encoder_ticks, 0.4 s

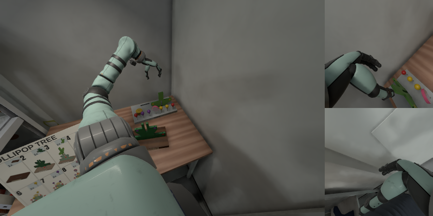R joints -55 35 -9 132 63 -23 77, 166 -224 56, 44 86 -27, 55 -50 -67, 81, tips 13 -10 103, 18 89 104, 3 90 105. L joints -6 75 43 83 126 -105 0, 350 608 333, 5 -2 -100, -95 31 -5, 57, tips 13 -4 104, 18 -74 106, 3 -74 105. Torso joints 313. Base. Head 56 42. Camera 66 71 647, 38 61 -69, 83 -56 -5
1417,2441,1946,3545,2767,1785,2927,81,13,-10,103,18,89,104,3,90,105,1974,2905,2534,2996,3486,850,2053,57,13,-4,104,18,-74,106,3,-74,105,313,0,0,2048,2684,2527

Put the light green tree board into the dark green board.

1416,2442,1946,3546,2767,1785,2927,81,13,-10,103,18,89,104,3,90,105,2146,2840,2371,2817,3344,940,1898,57,13,-5,104,18,-74,106,3,-74,105,313,0,0,2048,2684,2527
